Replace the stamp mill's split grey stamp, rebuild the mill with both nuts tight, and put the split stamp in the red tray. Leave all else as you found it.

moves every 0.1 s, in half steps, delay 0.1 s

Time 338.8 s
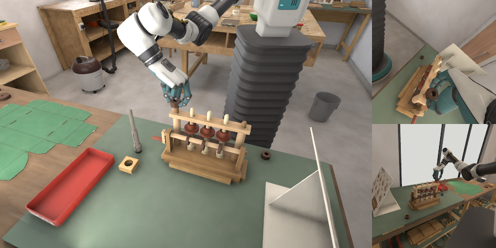C540 R493586384500600500594500466027t515525624i524566625m506567625r490543556l478542551e512550454

hold
hold
hold
R505500504498500499500t500511498i499495499
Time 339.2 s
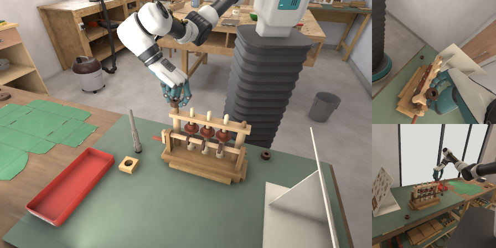C540 R493586384500600500594500466027t515525624i524566625m506568625r490543556l478542551e512550454

R507506505i499496499m500494498
R506510507t500510498
R505510504t500509498i500497499m500495498
R503512503t500508498
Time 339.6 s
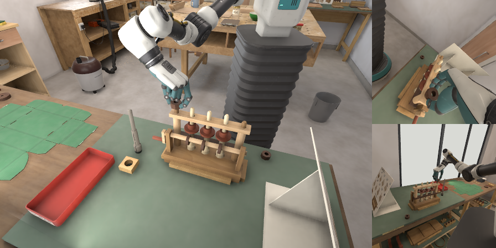C540 R493588384500600500594500466028t515525625i524566625m506568625r490543556l478542551e511552455

R503512503t500507498i500498499
R503506503t500508498
Rt500511497i499496499m500494498
Rt500513497i499494499m500492497
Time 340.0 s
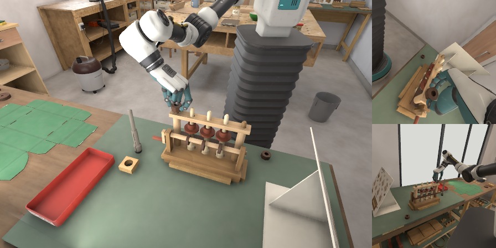C540 R493591384500600500594500466027t515525624i524567625m506568625r490543556l478542551e512552455

hold
Rt500513497
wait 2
R503496503499534502500t501514496i499493498m500491497
R503496503499568502500
R505496504500590500500
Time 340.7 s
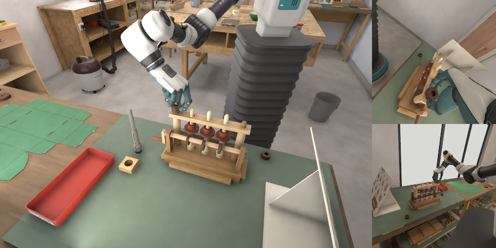C540 R493591384499600500585501447027t515526624i525566625m507568625r490543556l478542551e508557463

R504496502499596497500
R504496502498598499500t501515497m499490497
R504496502498600499500t502515496
R504496500500602500500
